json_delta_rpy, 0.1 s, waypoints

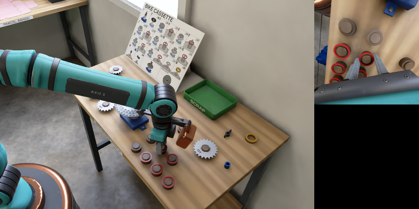R 541 -462 27, 0 0 -100, 92 40 -1, 42. Base. Camera 97 -847 789, 54 49 -69, 68 -73 0

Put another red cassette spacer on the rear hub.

{"arm": {"position": {"x": -0.2, "y": 0.1, "z": 9.9}, "rotation": {"roll": 0.2, "pitch": -0.4, "yaw": 0.6}, "grip": 0.29}, "base": {"forward": 0.1, "left": 0.1, "turn_left": 0.0}}
